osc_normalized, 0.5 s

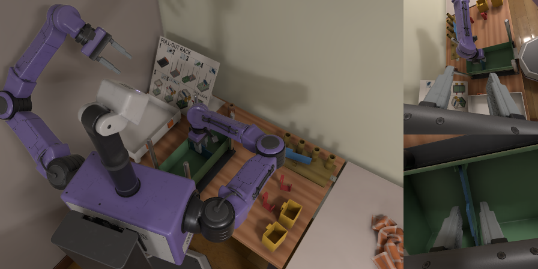R 481 -31 80, 0 0 -100, -95 30 0, 30. L 404 188 540, 11 -69 -71, -72 44 -54, 51. Base. Camera -278 -378 1186, 58 26 -77, 35 -94 -5

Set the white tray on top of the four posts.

[-0.003, -0.137, 0.485, 0.178, -0.013, 0.091, 0.37, 0.156, -0.009, -0.612, 0.293, -0.177, -0.360, 0.31, 0.000, 0.000, 0.000]
